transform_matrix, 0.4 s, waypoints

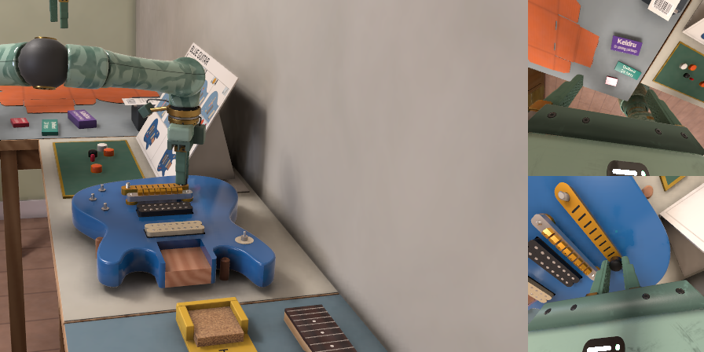R 557 -463 88, 0 -1 -100, 53 85 -1, 22. L 489 320 293, 0 0 -100, 0 -100 0, 110. Base. Camera -8 -1820 627, 46 82 -34, 88 -47 7
right matrix: -0.851 0.525 -0.001 0.557 0.525 0.851 -0.006 -0.463 -0.003 -0.006 -1.000 0.088; gripper: 0.022
left matrix: 1.000 0.001 -0.001 0.489 0.001 -1.000 0.000 0.320 -0.001 0.000 -1.000 0.293; gripper: 0.110
base: 0.000 0.000 0.000

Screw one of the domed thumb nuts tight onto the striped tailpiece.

right matrix: -0.867 0.499 -0.001 0.558 0.499 0.867 -0.004 -0.463 -0.002 -0.004 -1.000 0.088; gripper: 0.016
left matrix: 1.000 0.001 -0.001 0.490 0.001 -1.000 0.000 0.320 -0.001 0.000 -1.000 0.292
